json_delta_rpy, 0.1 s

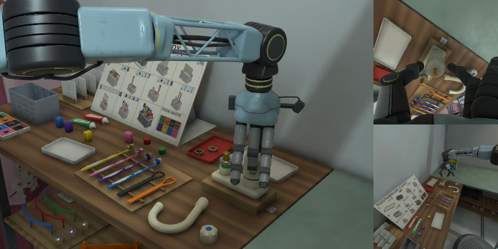R 881 -229 126, 2 0 -100, -59 -81 -1, 57, tips 0 -41 176, 30 124 157, 0 39 178, -30 124 157. Camera 347 -1058 683, 36 83 -44, 92 -40 0

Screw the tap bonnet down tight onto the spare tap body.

{"arm": {"rotation": {"roll": -0.2, "pitch": -0.2, "yaw": 8.9}, "grip": 0.38}}
